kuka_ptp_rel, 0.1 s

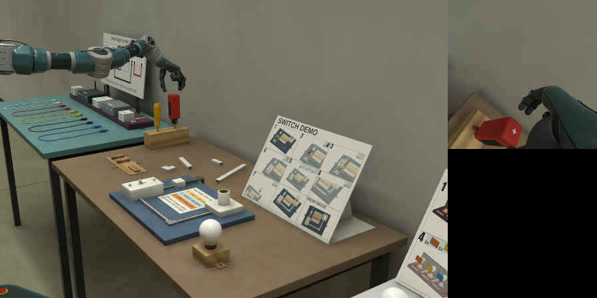R joints 80 31 -63 40 35 -75 34, 750 -401 234, -14 -22 -96, 85 -52 -1, 60, tips 15 9 125, 23 84 125, 6 84 125, -10 40 66, -21 39 59. Torso joints 778. Base. Camera -1173 -1685 688, 84 45 -31, 47 -88 -1

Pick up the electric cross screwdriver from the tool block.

PTP_REL {A1 -1.01, A2 0.28, A3 0.13, A4 0.29, A5 -0.12, A6 0.82, A7 0.20}
GRIP(60.5)
